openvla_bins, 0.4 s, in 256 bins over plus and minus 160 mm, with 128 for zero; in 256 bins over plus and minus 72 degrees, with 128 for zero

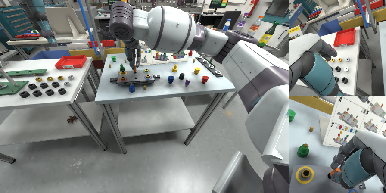R -59 -176 596, 0 70 71, 32 -67 67, 4, tips 22 45 153, 34 69 154, 9 71 154. L -333 -211 369, 0 71 71, 62 55 -55, 119, tips 22 14 152, 30 -130 154, 6 -130 154. Base. Camera 377, 0 -71 -71

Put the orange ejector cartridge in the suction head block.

127 136 136 128 128 128 0 128 128 128 128 128 128 128 128 128 128 128 128 128 128 128 255 128 128 128 128 128 128 128 128 128 128 128 128
